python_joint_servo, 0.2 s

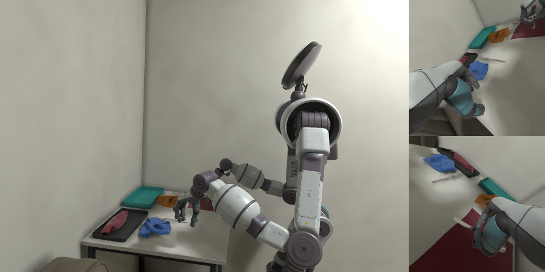R joints 0 13 9 121 25 -77 -15, 500 -290 55, 0 0 -100, 97 25 0, 0, tips 24 46 133, 27 68 136, 9 55 83. L joints 10 33 -9 125 39 -77 -6, 513 212 130, 0 0 -100, -83 55 0, 48, tips 21 -24 153, 30 -92 154, 6 -93 154. Torso joints 554. Base. Camera 266 1400 704, 16 -98 -14, -98 -17 6
right.servo_j([0.008, 0.227, 0.156, 2.109, 0.438, -1.338, -0.258])
right.gripper.move(0.000)
right.move_thumb(0.024, 0.046, 0.133)
right.move_index(0.027, 0.068, 0.136)
right.move_middle(0.009, 0.055, 0.083)
left.servo_j([0.170, 0.571, -0.162, 2.181, 0.683, -1.341, -0.100])
left.gripper.move(0.048)
left.move_thumb(0.021, -0.024, 0.153)
left.move_index(0.030, -0.092, 0.154)
left.move_middle(0.006, -0.093, 0.154)
torso.move(0.554)
base.move(0.000, 0.000, 0.000)

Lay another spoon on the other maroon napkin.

right.servo_j([-0.009, 0.212, 0.170, 2.123, 0.364, -1.315, -0.171])
right.move_thumb(0.024, 0.047, 0.132)
right.move_index(0.027, 0.065, 0.134)
right.move_middle(0.009, 0.055, 0.084)
left.servo_j([0.172, 0.572, -0.160, 2.183, 0.684, -1.342, -0.100])
left.gripper.move(0.049)
left.move_middle(0.006, -0.092, 0.154)
torso.move(0.553)
